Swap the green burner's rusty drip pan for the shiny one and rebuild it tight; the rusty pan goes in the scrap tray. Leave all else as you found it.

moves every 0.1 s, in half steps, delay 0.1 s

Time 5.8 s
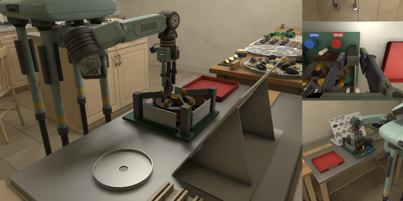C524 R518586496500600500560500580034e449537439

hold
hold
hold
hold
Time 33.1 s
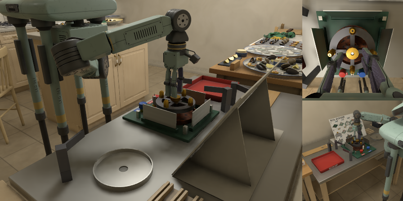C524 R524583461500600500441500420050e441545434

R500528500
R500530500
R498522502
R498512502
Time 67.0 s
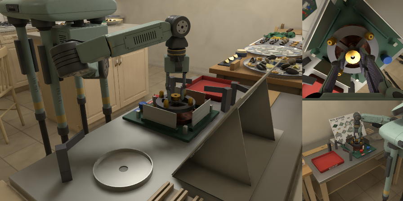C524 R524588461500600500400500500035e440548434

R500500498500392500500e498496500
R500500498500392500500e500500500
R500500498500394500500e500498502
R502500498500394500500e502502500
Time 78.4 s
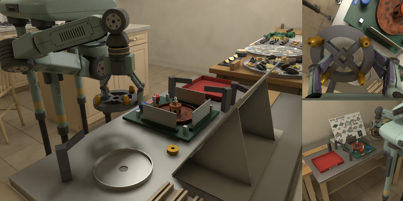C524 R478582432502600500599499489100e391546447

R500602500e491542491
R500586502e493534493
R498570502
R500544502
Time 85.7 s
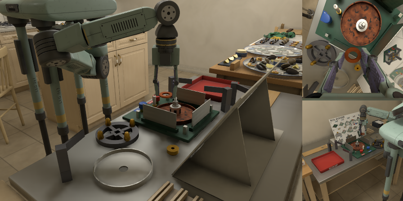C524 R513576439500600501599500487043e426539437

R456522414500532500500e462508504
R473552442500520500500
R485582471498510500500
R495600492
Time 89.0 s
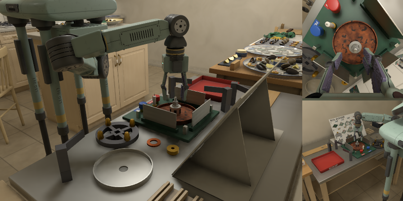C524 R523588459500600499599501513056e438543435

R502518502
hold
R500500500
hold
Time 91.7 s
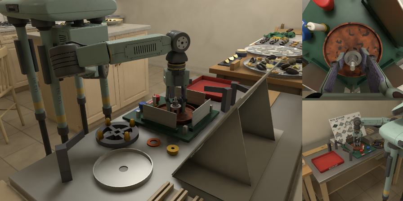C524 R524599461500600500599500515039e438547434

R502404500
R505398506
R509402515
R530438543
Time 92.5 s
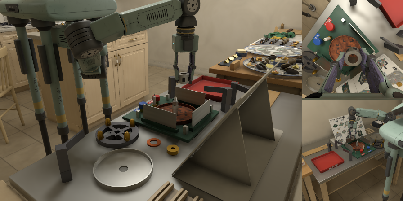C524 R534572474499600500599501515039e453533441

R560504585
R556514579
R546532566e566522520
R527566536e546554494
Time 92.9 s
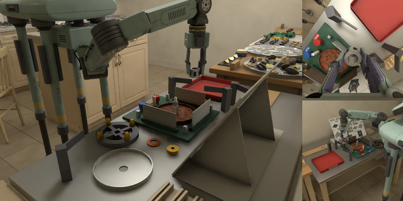C524 R547573493499600500599501515039e472533448

R509596511e520562478
R500608500
R500598500
R500584500
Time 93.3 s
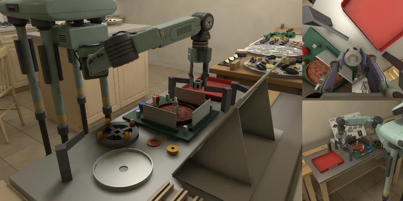C524 R550591497499600500599500515039e478544446

R500562498
R498540500
R498522500
R500508500
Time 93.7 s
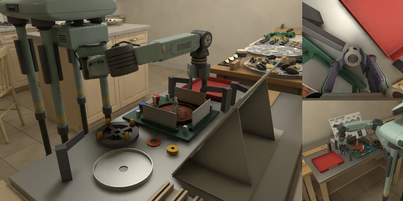C524 R550605497500600500599500515039e478551443

hold
hold
R500502500500500500513
hold
hold
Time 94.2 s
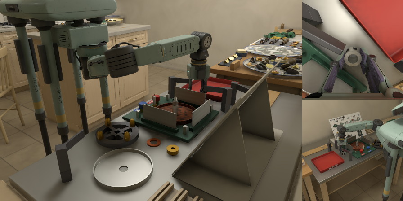C524 R550606497500600500599500515040e478551443

hold
hold
hold
R500488500
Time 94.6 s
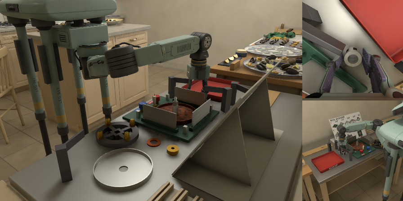C524 R550607497500600500599500515053e478551443

R500468500
R500442500
R500418500
R502402500
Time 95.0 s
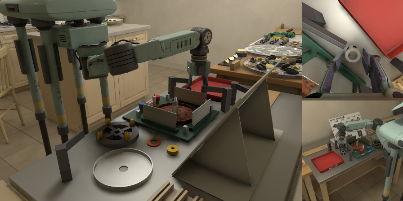C524 R550600497500600500599500515053e478548444

R500400500
R497410488
R493424467
R488454439500502500466
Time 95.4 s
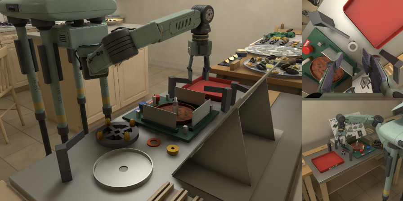C524 R550579497500600500599500515053e477539447

R484480413
R481498401
R480502397
R482514411
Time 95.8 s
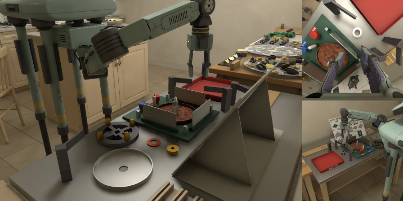C524 R547573480500600501599500515040e469539443

R485538429
R492564455
R498586480
R500584496
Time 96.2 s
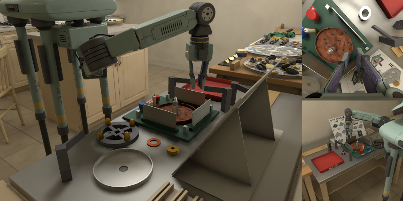C524 R544580464500600501599500514019e461545438

R500570502
R500546502
R500528500
R500514500
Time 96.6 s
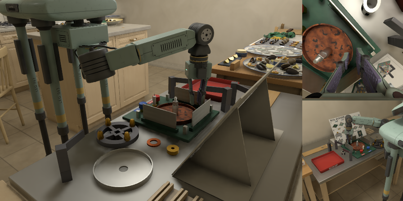C524 R544595464500600500599500515019e460552435

hold
hold
R500500500
hold
R500508500
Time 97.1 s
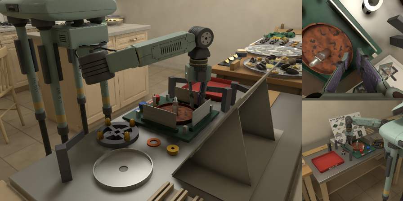C524 R544597464500600500599500515019e460553435

R500522500
R500528500
R500526498
R500518500
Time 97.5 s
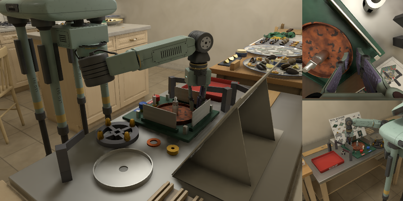C524 R544602464500600500599500515019e460555434

hold
hold
R500500500500498500482
hold
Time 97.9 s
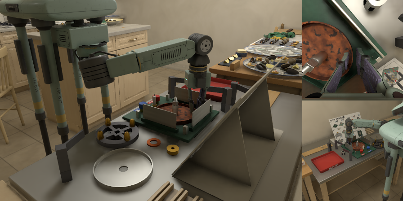C524 R544603464500600500599500515019e460556434

hold
hold
hold
hold
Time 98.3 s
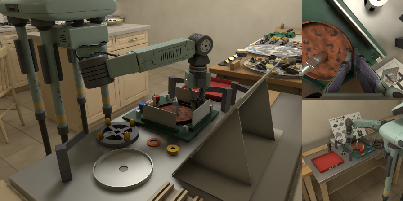C524 R544603464500600500599500515003e460556434

hold
hold
hold
hold
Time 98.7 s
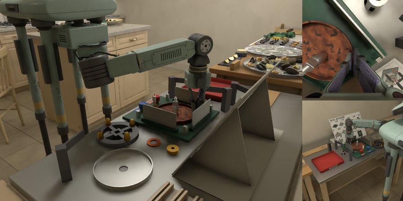C524 R544603464500600500599500515003e460556434

R500476500
R500450500
R500420500
R502402500
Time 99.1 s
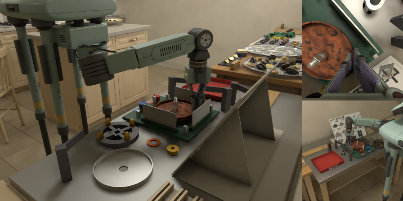C524 R544597464500600501599499515003e459554435

R502394502
R505396510
R521420534
R540450563
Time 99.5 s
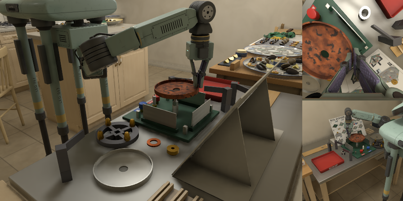C524 R545575465501600501599499515003e462543439

R554478579
R558494587
R557500589
R557500591
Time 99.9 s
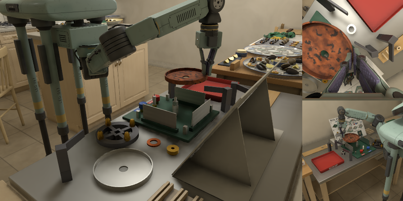C524 R556571482500600500599500515003e476538447

R559498591
R558500589
R558500587
R558498589
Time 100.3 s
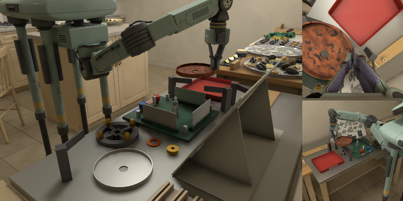C524 R569571502500600501599500515003e491537459

R557500589
R557504589
R556518587
R554534581
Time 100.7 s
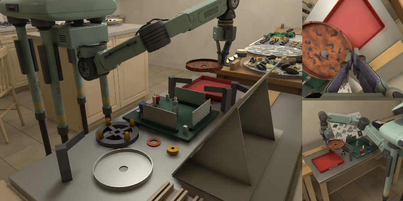C524 R581571521500600501599500515003e505537476

R549552574
R545562568
R540574559
R533578547
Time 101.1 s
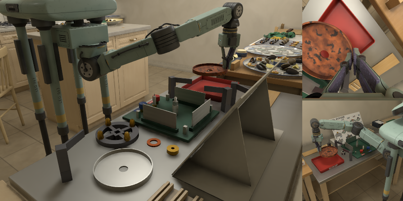C524 R592583538500600500599500515003e516542491

R519566526
R507550509
R502526500
hold
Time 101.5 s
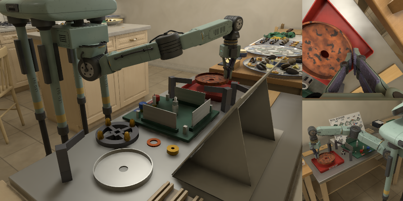C524 R595596543500600500599500515003e520550495

hold
hold
R486512505
R477526512
R481542510498500502500
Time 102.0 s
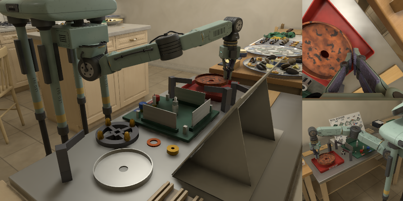C524 R594597543500600501599499515003e519550494

R490548505
R496540502
R498522500
hold
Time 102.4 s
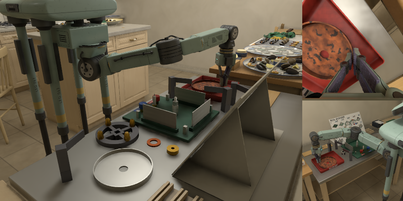C524 R592607545500600500599500515003e520554491

R500502500
hold
hold
R500502500500500500510
R500502500500500500509
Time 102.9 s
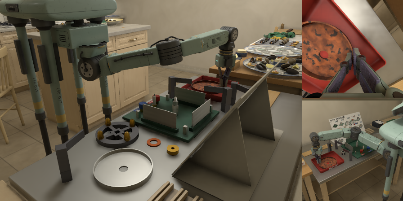C524 R592607545500600500599500515003e520555491

hold
hold
hold
hold
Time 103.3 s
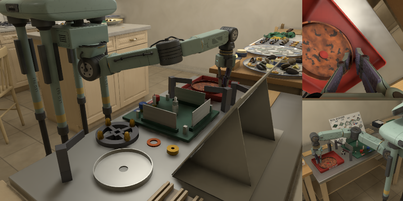C524 R592608545500600500599500515015e520555491

R500488500
R500464500
R500432498
R498406498
R488402483
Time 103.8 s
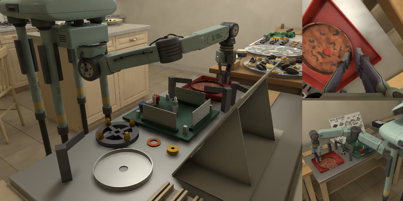C524 R592600544500600500599500515015e519551492

R472418458500496500500
R457446430500492500500
R446476415500490500500
R439494407500490500503
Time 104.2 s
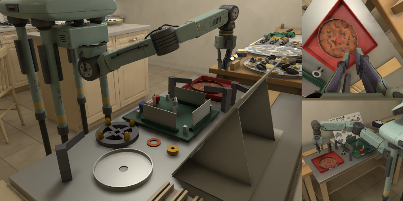C524 R586582536500600500598500518015e514543486

R437502401500490502500
R437502403500492502500
R439502405500490502500
R439502405500490502500
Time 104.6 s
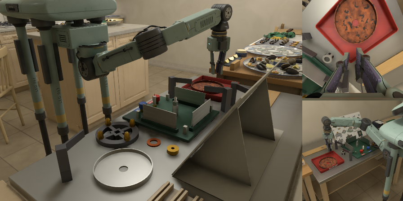C524 R573582516501600500597499525018e500542465

R439502405500490502500
R439502403500490502500
R439502403498490502500
R439502405498490502500e419506449
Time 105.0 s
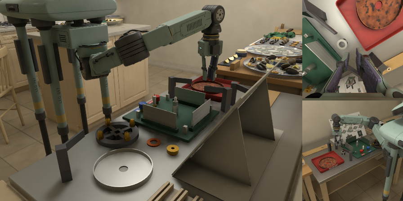C524 R560582495501600500595499532018e484543450

R439502405500490502500
R439504405500490502500
R439504407500490502500
R439506403500492502500
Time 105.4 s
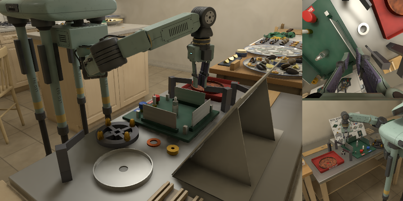C524 R546582475500600500592500540018e467546440

R439504403498490500500e412490482
R439506405498490500500e413486488
R437504405500490502500e420504487
R439506407500490502500e433512490
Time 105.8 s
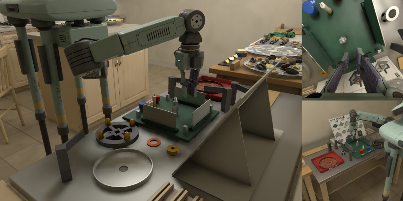C524 R533583454500600500589500546018e448546435

R441506405498490500500e428492501
R439504403500492500500e430488504
R439502407500492500500e442504501
R439506403498490500500
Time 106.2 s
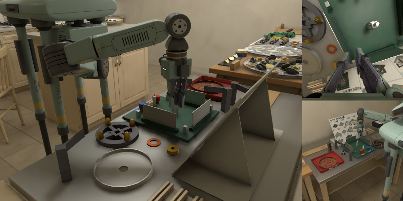C524 R520584434500600500585500552018e433546434

R439506405498490500500e452502504
R439508407500490502500e457486510
R439510405500490502500e463496508
R448530420498492500500
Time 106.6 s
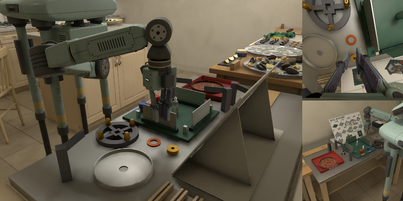C524 R506586413500600501581500558018e422547435

R460564439498494500500
R479576464498496500500
R493566485
R498540498
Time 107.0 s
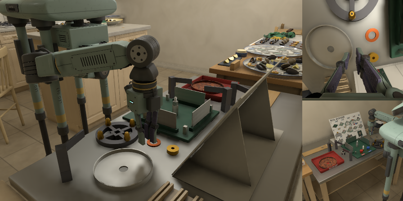C524 R498597400500600501578500562018e416554434

R500518502
R500504500
hold
hold
R502514502
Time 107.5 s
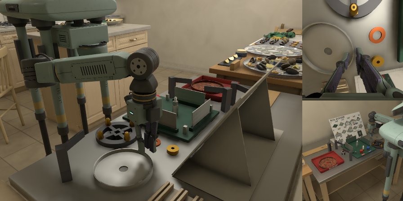C524 R497602400500600500578500562018e415556434

R502528504
R502530502
R500524502
R500512502
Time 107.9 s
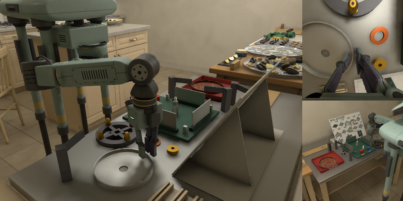C524 R498607400500600500578500562018e415558433

hold
hold
R500500500500500500482
hold
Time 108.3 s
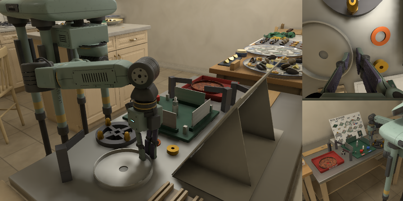C524 R498608400500600500578500562018e415559433

hold
hold
hold
hold
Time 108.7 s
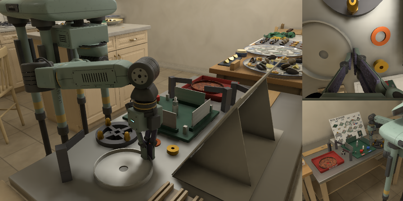C524 R498608400500600500578500562004e414559433

hold
hold
hold
hold
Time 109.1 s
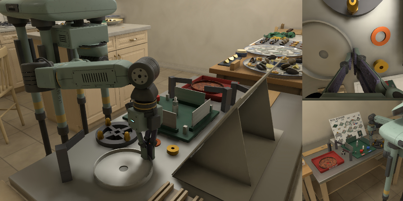C524 R498608400500600500578500563004e415559433

R500476500
R500448498
R500416500
R502398504
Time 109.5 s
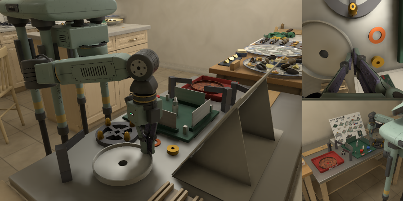C524 R498601400500600500578500562003e415557433

R514394521500504502500
R530410541500510502500
R548444564498514502500
R558474581498518502500
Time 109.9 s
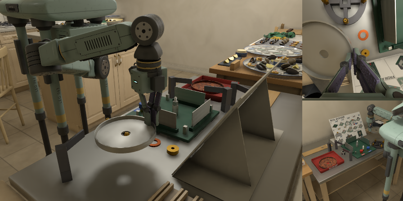C524 R502581406500600500581500558003e420546435

R564492588498522502500
R567496590500522502500
R565496590500520502500e551472507
R565494590500520502500
